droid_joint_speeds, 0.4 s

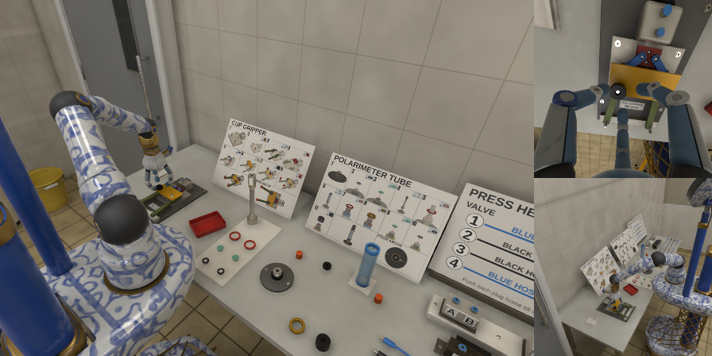R joints -80 57 -46 92 50 51 126, 400 392 879, 3 2 -100, -35 -94 -3, 44, tips 0 -30 146, 26 15 146, -26 15 146. Torso joints 584. Base. Camera -168 -576 1631, 66 49 -57, 61 -79 2

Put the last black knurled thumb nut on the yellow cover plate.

[0.16, -0.78, 0.19, 1.10, 0.34, -0.99, -1.13, 0.69, 0.000, 0.000, 0.000, 0.000, 0.000, 0.000, 0.000, 0.000, 0.000, 0.000, 0.000, 0.000, 0.000]
